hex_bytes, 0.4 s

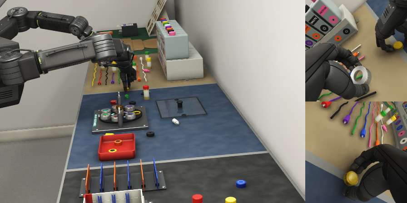R -157 590 2154, 0 100 0, 10 0 99, 34, tips 13 16 104, 20 62 105, 5 63 105, -8 33 55, -18 33 50. L -251 491 2237, 0 100 0, -97 0 -26, 29, tips 13 -18 105, 20 -59 105, 5 -59 105, -8 -36 47, -19 -35 42. Base. Camera 604, -2 29 96, 100 7 0

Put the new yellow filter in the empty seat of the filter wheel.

800800800800800800B8F7FF84380080079E8008007B0800800800800800800800800800800800800800D5180981680C800800800800800800800800800800800800800800800
